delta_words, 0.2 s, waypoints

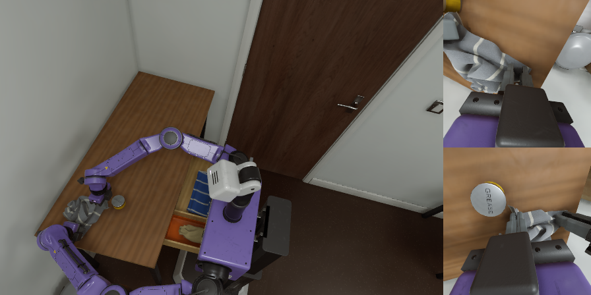R -373 1198 458, -2 98 -17, -21 -17 -96, 3. L -450 1226 342, 8 93 37, -19 38 -91, 16. Base. Camera 1365, 11 82 56, 99 -14 0

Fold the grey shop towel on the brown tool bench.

R left 1 up 2 away 7 tipnear 2 cw 6 tipright 1 close 2 L down 1 open 1 B500500500
